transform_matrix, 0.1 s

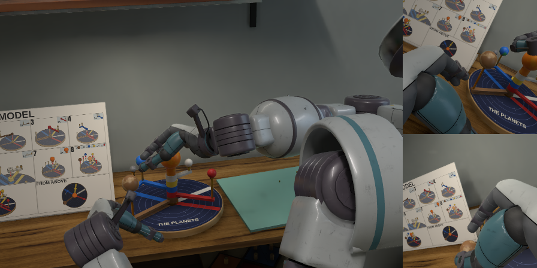R 519 490 211, 10 82 -56, 99 -13 -1, 24, tips 24 28 154, 22 89 155, 9 54 83. L 418 533 103, 48 -63 -61, -82 -57 -5, 119, tips 21 14 152, 30 -130 154, 6 -130 155. Base. Camera -573 572 757, 90 -18 -40, -20 -98 -2
right matrix: 0.078 0.992 0.104 0.519 0.553 -0.130 0.823 0.490 0.830 -0.007 -0.558 0.211; gripper: 0.024; thumb: 0.024 0.028 0.154; index: 0.022 0.089 0.155; middle: 0.009 0.054 0.083
left matrix: 0.310 -0.822 0.477 0.418 -0.526 -0.566 -0.635 0.533 0.792 -0.054 -0.608 0.103; gripper: 0.119; thumb: 0.021 0.014 0.152; index: 0.030 -0.130 0.154; middle: 0.006 -0.130 0.155
base: 0.000 0.000 0.000

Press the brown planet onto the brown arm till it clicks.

right matrix: 0.080 0.991 0.102 0.482 0.554 -0.130 0.822 0.449 0.829 -0.009 -0.560 0.220; gripper: 0.031; thumb: 0.022 0.022 0.153; index: 0.022 0.094 0.154; middle: 0.009 0.055 0.091
left matrix: 0.311 -0.822 0.476 0.418 -0.526 -0.566 -0.634 0.533 0.791 -0.053 -0.609 0.103; thumb: 0.021 0.013 0.152; middle: 0.006 -0.130 0.154
